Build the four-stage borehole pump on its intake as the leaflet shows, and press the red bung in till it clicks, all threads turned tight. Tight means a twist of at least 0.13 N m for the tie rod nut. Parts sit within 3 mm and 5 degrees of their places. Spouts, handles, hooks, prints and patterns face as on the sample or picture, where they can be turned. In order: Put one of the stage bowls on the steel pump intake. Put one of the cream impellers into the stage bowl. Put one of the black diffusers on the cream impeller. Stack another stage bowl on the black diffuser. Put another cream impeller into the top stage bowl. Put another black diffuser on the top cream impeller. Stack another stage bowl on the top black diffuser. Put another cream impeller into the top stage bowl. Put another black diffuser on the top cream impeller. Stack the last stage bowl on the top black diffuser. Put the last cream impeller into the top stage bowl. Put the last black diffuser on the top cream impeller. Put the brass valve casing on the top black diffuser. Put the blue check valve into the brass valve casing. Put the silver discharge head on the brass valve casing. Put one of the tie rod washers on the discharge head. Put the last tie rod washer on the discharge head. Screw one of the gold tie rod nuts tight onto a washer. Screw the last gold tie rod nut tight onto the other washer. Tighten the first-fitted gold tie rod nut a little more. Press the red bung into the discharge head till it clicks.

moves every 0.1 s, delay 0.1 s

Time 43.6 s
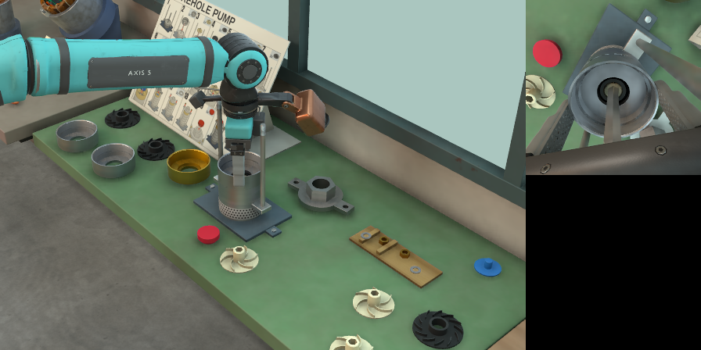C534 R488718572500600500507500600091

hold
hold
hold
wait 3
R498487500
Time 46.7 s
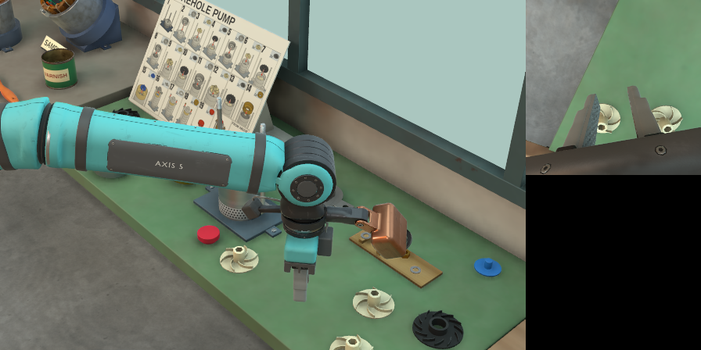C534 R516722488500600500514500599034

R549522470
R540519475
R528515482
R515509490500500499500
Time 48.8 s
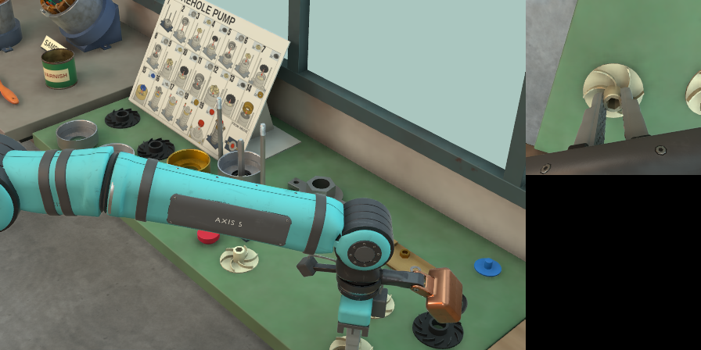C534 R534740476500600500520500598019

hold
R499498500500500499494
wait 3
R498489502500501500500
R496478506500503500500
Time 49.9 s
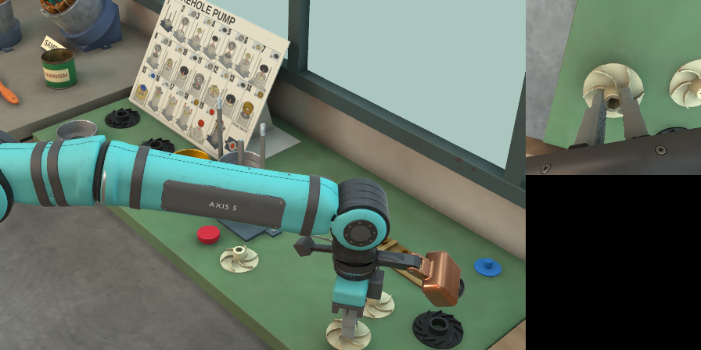C534 R532731480500600500526500596018

R476451548500518500500
R475452550500518500500
R474452550500518500500
R474453551500518500500
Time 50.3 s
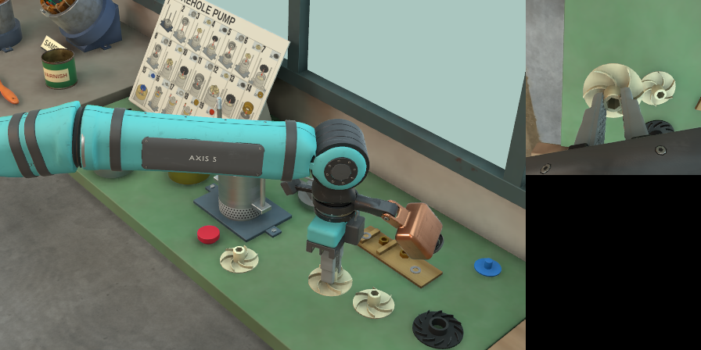C534 R525715496500600500545500589018

R473454551500518500500
R473455552500518500500
R473456553500518500500
R473457554501518500500
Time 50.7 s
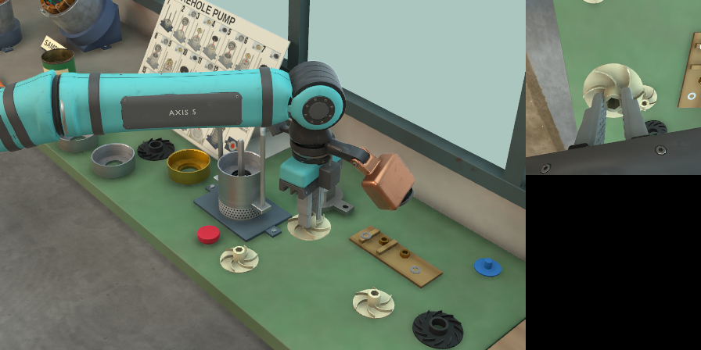C534 R516700513501600499563500578018

R473458554501518501500
R472459555501518501500
R472461556500518500500
R472463557500518500500
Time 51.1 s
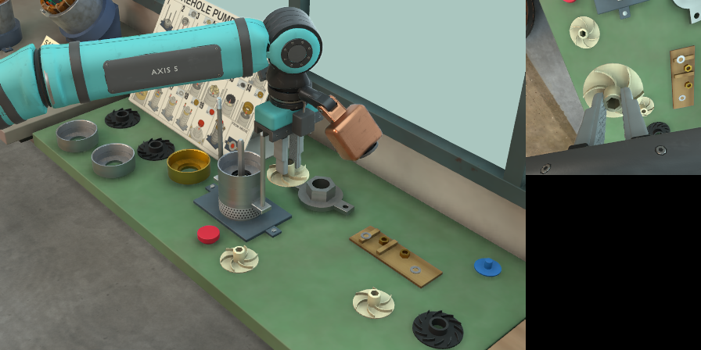C534 R508686531500600500578500563019

R471465558500518500500
R470469559500518500500
R469475560500518500500
R468485561501517500500
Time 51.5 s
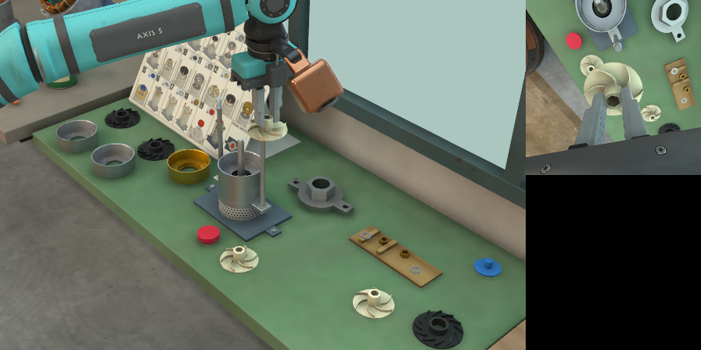C534 R499675550500600499589500545018

R472505554501517500500
R477527544501516501500
R485546528500513501500
R492556515
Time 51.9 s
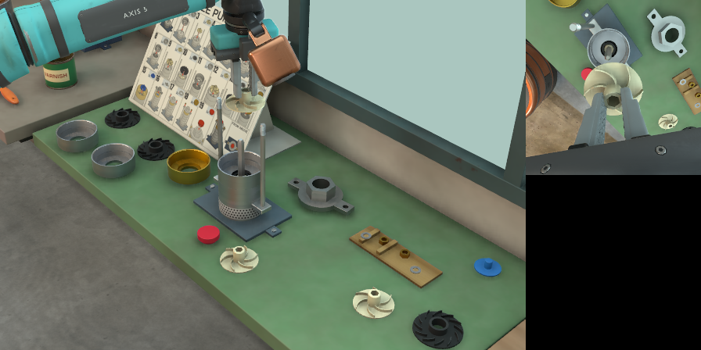C534 R489675568500600500597500526018

R496550505500504500500
R497539501
R498522500
hold
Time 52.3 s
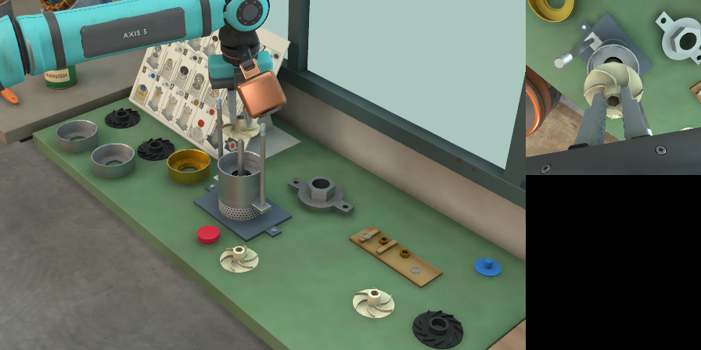C534 R488692572500600500598500519018

hold
hold
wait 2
R499500499
R499502499
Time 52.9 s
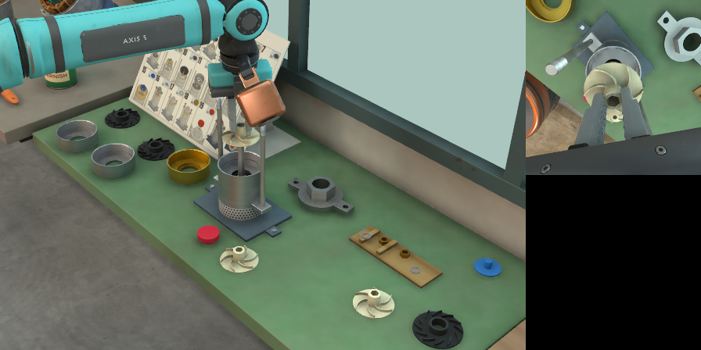C534 R488695572500600500598500519018

R499504499
R498504500
R498504500500501499500
R498504500
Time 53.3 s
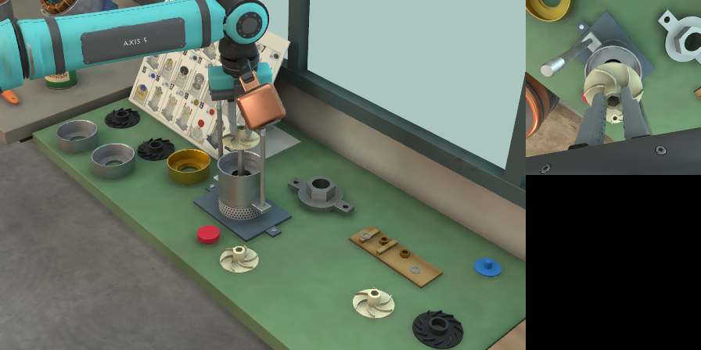C534 R488697571500600500598500519018

R499504500
R499504500500500500500
hold
hold
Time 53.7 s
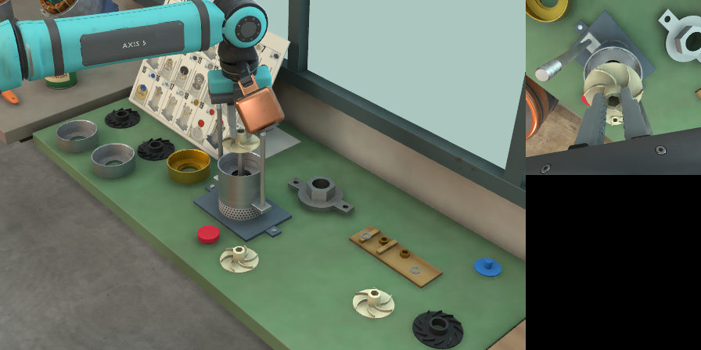C534 R488699571500600500598500518018

hold
hold
R499506500
R499514500
R499523500
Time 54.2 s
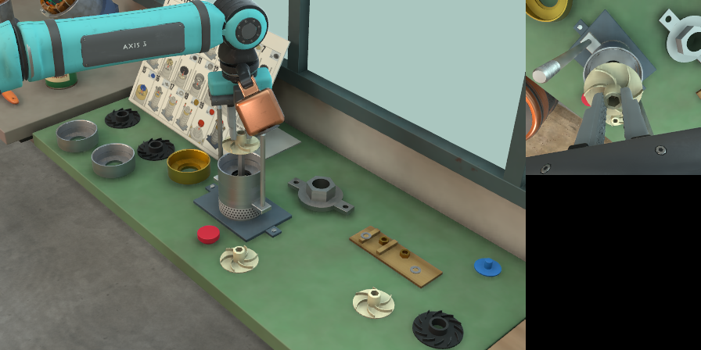C534 R488700571500600500598500518018

R499527500
R498529500
R498528500
R498525500
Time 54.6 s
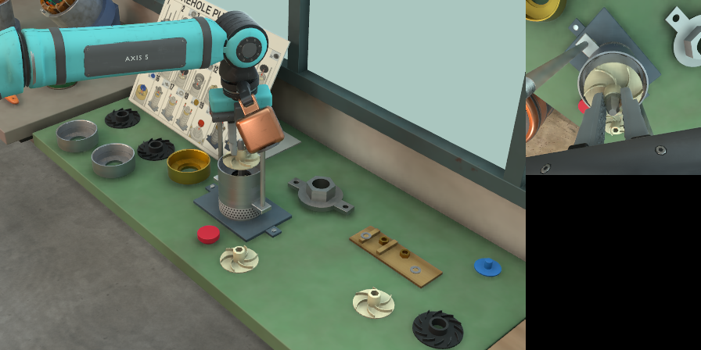C534 R488709571500600500598500518018

R499520500
R499514500
R499509500
R499505500
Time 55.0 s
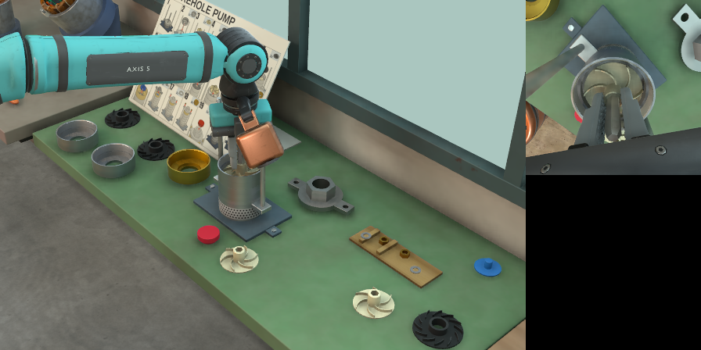C534 R487716571500600500598500518018

hold
hold
hold
R499499500500500500512
hold
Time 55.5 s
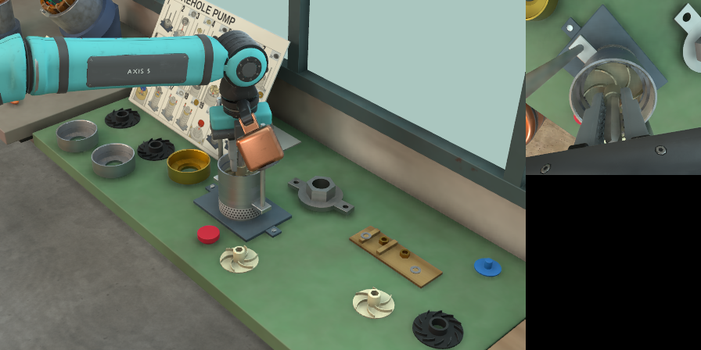C534 R487717571500600500598500518018

hold
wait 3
R498487500
R499474500
R499455500
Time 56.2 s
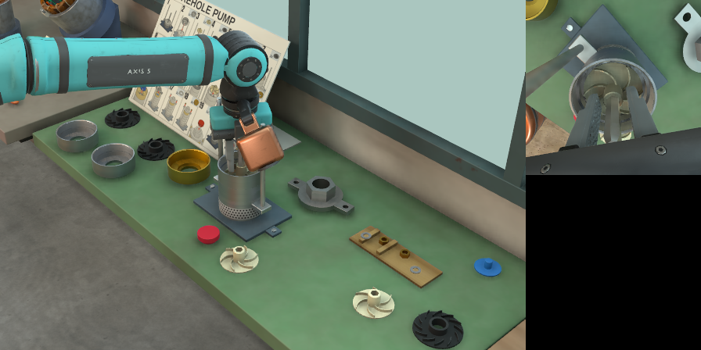C534 R488717571500600500598500518030

R499442500500499500500
R498434501500495500500
R496431503500491500500
R491432509500486500500
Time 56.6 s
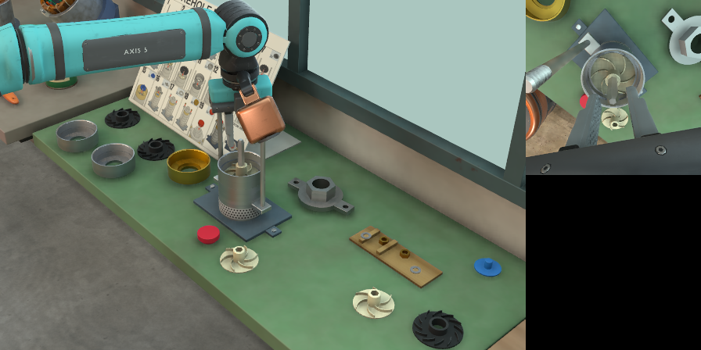C534 R488700571500600500598500520030

R484436517500484500514
R474451528500482500500
R465469538500482500500
R459492545500482500500
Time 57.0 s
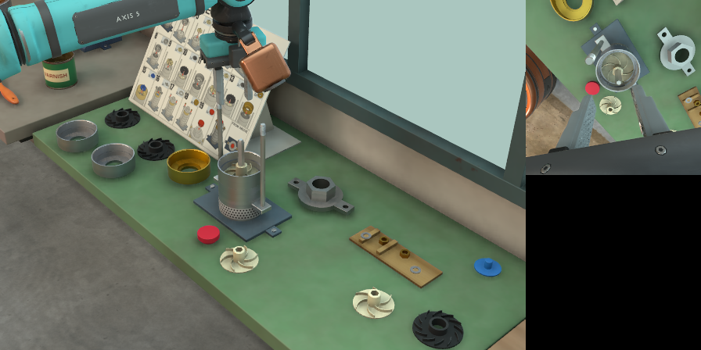C534 R484679576500600500593500536044

R456510548500482500500
R457525547501482500500
R459533545501482500500
R462539542501482500500
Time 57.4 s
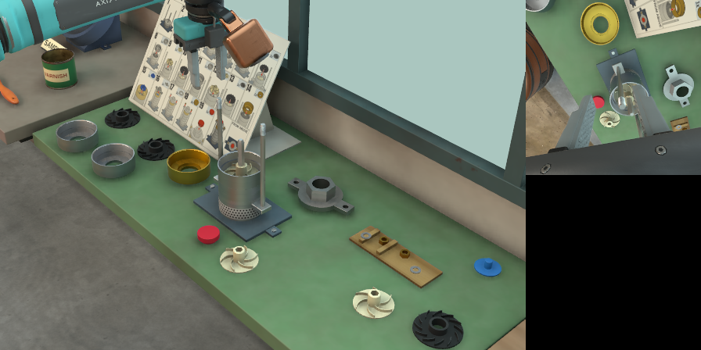C534 R470680591500600499584500555044

R464542540500482500500
R465544538500483500500
R466546537500483500500
R467548536501482500500
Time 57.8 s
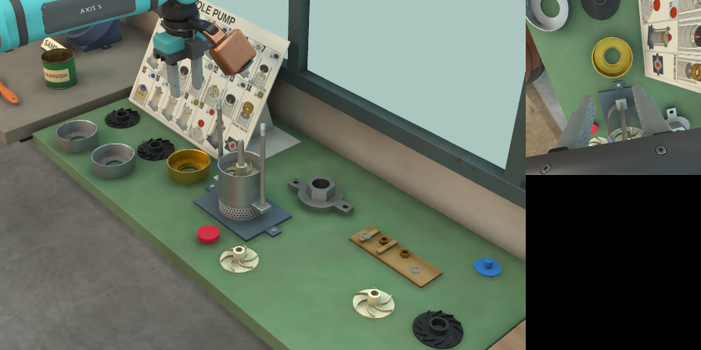C534 R458694605500600499571500571044

R468550534501482500500
R469551533501482500500
R470552532500483500500
R473553529500483500500
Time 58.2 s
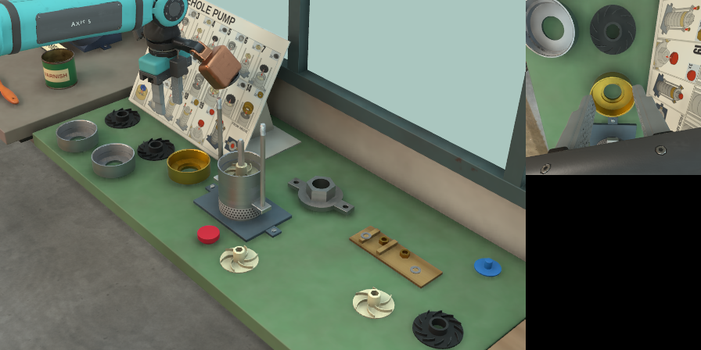C534 R447711617500600500555500584044

R476552526500484500500
R482543519501486500500
R488533512501490500500
R494519505
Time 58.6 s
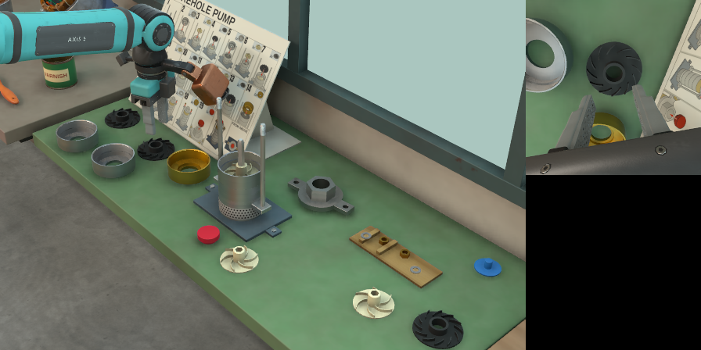C534 R439729626500600499538500592044

hold
hold
hold
hold
